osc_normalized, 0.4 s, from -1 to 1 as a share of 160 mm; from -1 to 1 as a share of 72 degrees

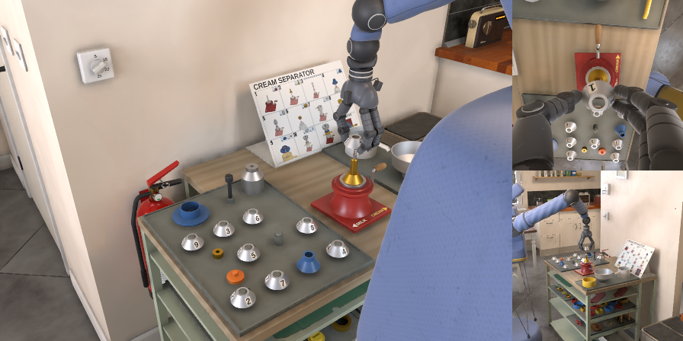R 704 -181 237, 0 0 -100, -98 -20 0, 53, tips 0 -38 177, 15 37 178, -15 37 178. Base. Camera -288 521 849, 80 -33 -51, -39 -92 -3

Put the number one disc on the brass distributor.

[0.009, -0.017, -0.024, 0.000, 0.000, 0.000, 0.50, 0.000, 0.000, 0.000, 0.000, 0.000, 0.000, 0.000, 0.000, 0.000, 0.000, 0.000, 0.000]
